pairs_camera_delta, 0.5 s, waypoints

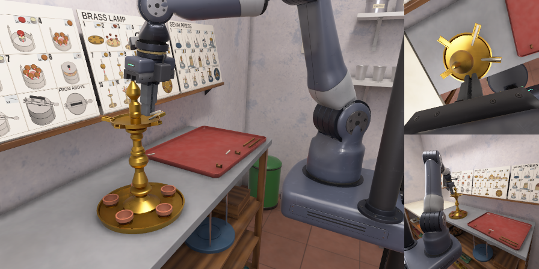R -126 -58 648, -14 91 39, 57 -25 78, 5. Base. Camera 427, 0 -95 -31

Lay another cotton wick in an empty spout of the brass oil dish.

position x=-5 y=+19 z=+11 rotation rx=+0.4 ry=-0.1 rz=+0.3 grip=-4 | base forward=+0 left=-1 turn_left=+0.0
